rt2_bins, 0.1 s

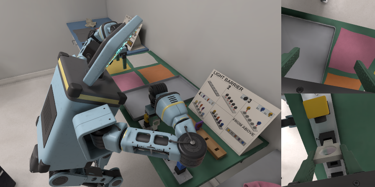R 365 -177 120, -1 -1 -100, 100 -1 -1, 47. L 346 236 284, 1 0 -100, 1 100 0, 110. Base. Camera 4 -721 830, 35 70 -62, 89 -45 0

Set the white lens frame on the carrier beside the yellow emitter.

0 128 128 127 128 128 128 159 128 128 128 128 128 128 0 128 128 128
